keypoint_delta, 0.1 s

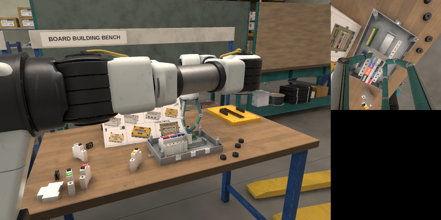R 95 390 923, 1 100 0, 35 0 -94, 29, tips 0 -51 201, 5 0 199, -6 0 199. Base. Camera 497, -1 30 95, 100 3 0

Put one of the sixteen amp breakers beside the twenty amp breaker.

R500509496495498510501501502t500532496i483477487m517478487 B500500500
